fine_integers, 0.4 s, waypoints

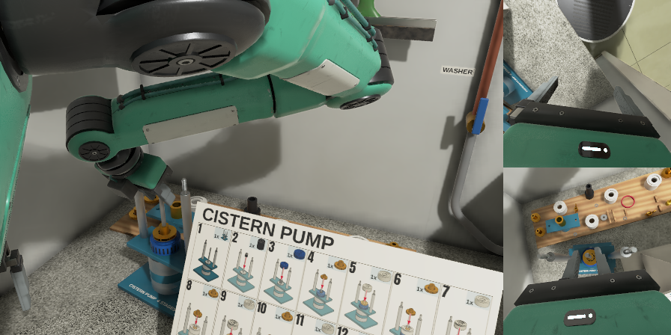R 465 -282 1006, 38 -43 -82, -76 -65 -1, 29. L 347 3 942, 0 0 -100, 0 100 0, 110. Base. Camera -203 -198 1402, 83 -32 -46, -36 -93 0
46525,-28186,100574,25288,-11635,7981,2935,34691,262,94211,5,-31392,-35,11000,0,0,0

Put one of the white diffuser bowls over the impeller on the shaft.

47564,-30796,105392,25090,-11926,7893,2935,34692,265,94210,4,-31400,-19,11000,3,-5,0
